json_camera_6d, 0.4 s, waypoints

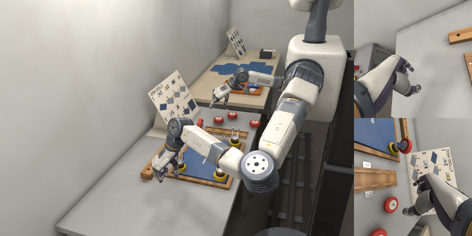R 235 -73 1752, -14 66 74, -91 20 -35, 52, tips 16 1 124, 15 92 125, 6 43 74, -10 40 66, -21 39 59. L -33 222 1142, 28 85 45, 95 -30 -3, 30, tips 15 -16 124, 15 -78 125, 6 -44 74, -10 -40 66, -21 -39 59. Base. Camera 847, -4 -90 -44
{"right": {"position": [0.235, -0.073, 1.752], "rotation": [0.380, 0.724, -0.576, -0.914, 0.199, -0.353], "gripper": 0.052, "thumb": [0.016, 0.001, 0.124], "index": [0.015, 0.092, 0.125], "middle": [0.006, 0.043, 0.074], "ring": [-0.010, 0.040, 0.066], "little": [-0.021, 0.039, 0.059]}, "left": {"position": [-0.033, 0.222, 1.142], "rotation": [-0.110, -0.437, 0.892, 0.953, -0.301, -0.030], "gripper": 0.030, "thumb": [0.015, -0.016, 0.124], "index": [0.015, -0.078, 0.125], "middle": [0.006, -0.044, 0.074], "ring": [-0.010, -0.040, 0.066], "little": [-0.021, -0.039, 0.059]}, "base": [0.000, 0.000, 0.000]}

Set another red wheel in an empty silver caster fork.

{"right": {"position": [0.250, -0.069, 1.787], "rotation": [0.256, 0.713, -0.652, -0.964, 0.143, -0.223], "gripper": 0.052, "thumb": [0.016, 0.001, 0.125], "index": [0.015, 0.092, 0.125], "middle": [0.006, 0.043, 0.074], "ring": [-0.010, 0.040, 0.065], "little": [-0.021, 0.039, 0.059]}, "left": {"position": [-0.033, 0.222, 1.142], "rotation": [-0.110, -0.437, 0.893, 0.953, -0.302, -0.030], "gripper": 0.030, "thumb": [0.015, -0.016, 0.124], "index": [0.015, -0.077, 0.125], "middle": [0.006, -0.044, 0.074], "ring": [-0.010, -0.041, 0.066], "little": [-0.021, -0.039, 0.059]}, "base": [0.000, 0.000, 0.000]}
